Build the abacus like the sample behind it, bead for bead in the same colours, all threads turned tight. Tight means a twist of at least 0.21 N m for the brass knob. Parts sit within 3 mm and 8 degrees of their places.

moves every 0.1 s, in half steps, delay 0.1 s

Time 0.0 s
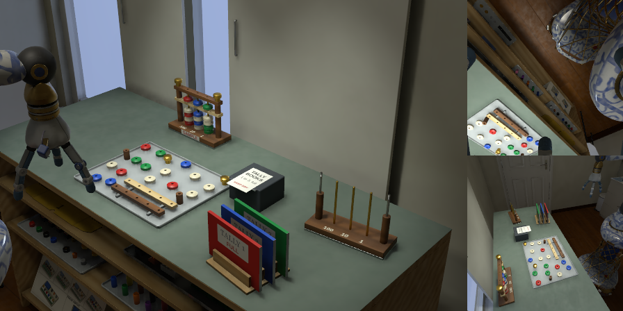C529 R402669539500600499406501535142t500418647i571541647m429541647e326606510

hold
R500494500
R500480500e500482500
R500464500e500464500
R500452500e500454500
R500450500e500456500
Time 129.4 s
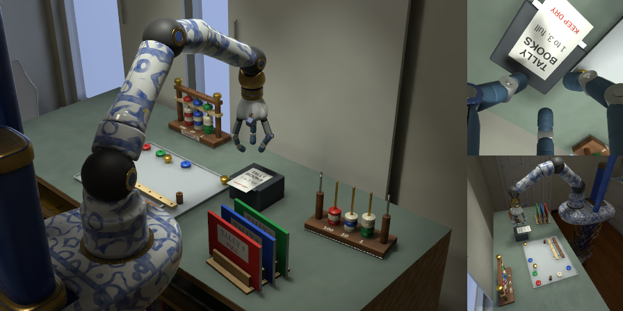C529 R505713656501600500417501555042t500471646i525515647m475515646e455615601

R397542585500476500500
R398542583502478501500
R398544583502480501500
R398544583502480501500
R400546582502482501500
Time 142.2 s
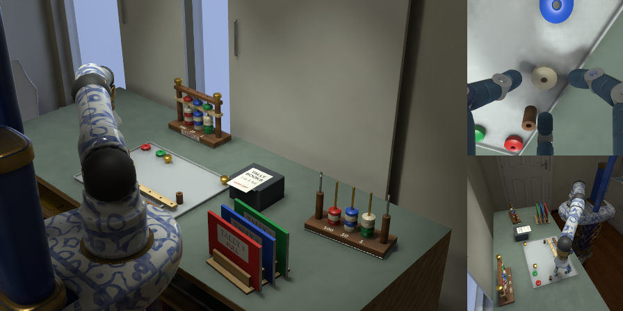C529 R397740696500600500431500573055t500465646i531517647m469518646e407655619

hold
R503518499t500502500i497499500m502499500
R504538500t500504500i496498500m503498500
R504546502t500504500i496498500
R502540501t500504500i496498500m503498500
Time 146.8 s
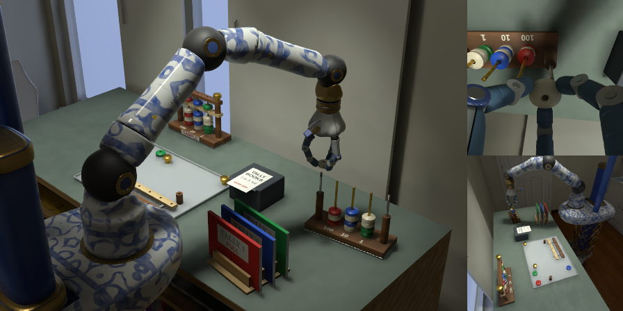C529 R554703610499600500459500591027t500479646i518511646m480511646e481617584

R519518490i488491494
hold
hold
hold
hold
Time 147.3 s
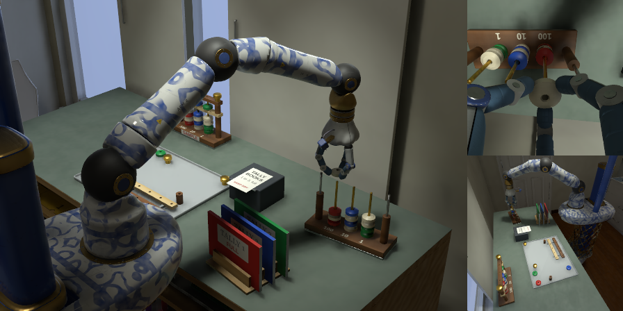C529 R560707607500600500460500591028t500479646i518510646m480511646e485621583

hold
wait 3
R500512500
R502524501
R502528501
R502526501e501514510
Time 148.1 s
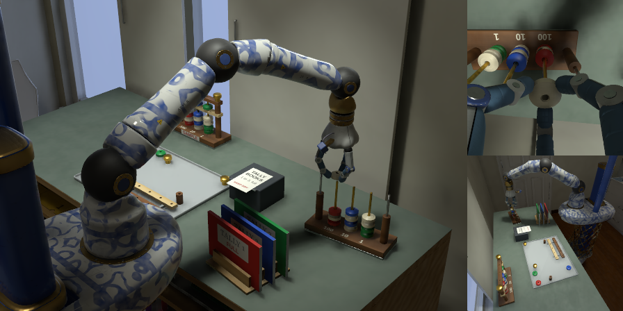C529 R560710607500600500460500591028t500479646i518510646m480511646e486623584

R500526500
R499530502
R500544500
R500556500
R500564500
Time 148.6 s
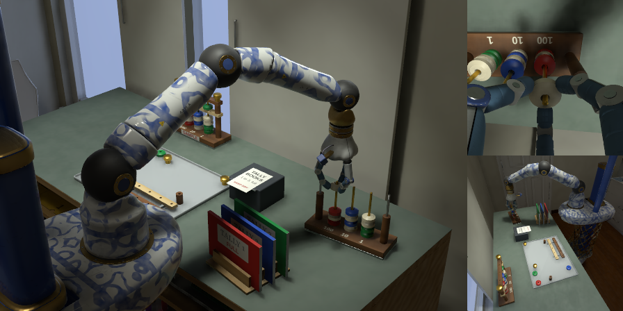C529 R560719607500600500460500591028t500479646i518510646m480511646e487626585

R498562499
R500550500
R500536500
R500520500
hold
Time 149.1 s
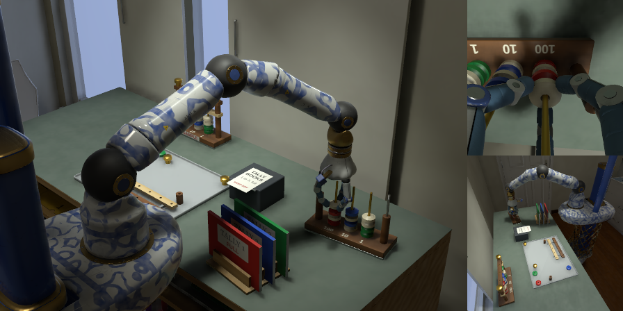C529 R560732607500600500460500591028t500479646i518510646m480511646e490633587

hold
Ri487493494m511493495
Rt500507497i490494495m509495496
R500498500t500502499i497498499m503498499
R500496500t500499500i501500500m500501500
Rt500499500m499501500
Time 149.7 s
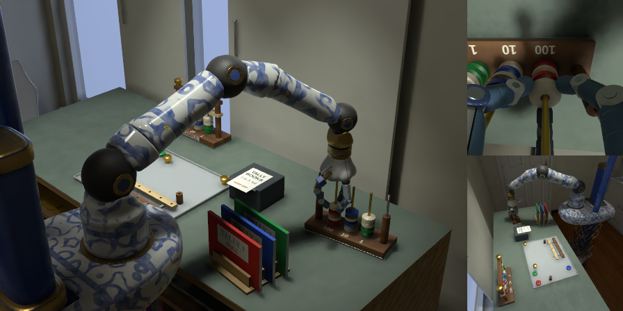C529 R560732607500600500460500591029t500478646i519510646m479511646e490633587

R500496500t500498500i501501500m498501500
Rt500498500i502501500m498501500
R500492500t500494500i506504500m495503500
R498476499t500489500i511506500m490506500
R498452499i509506500m492505500
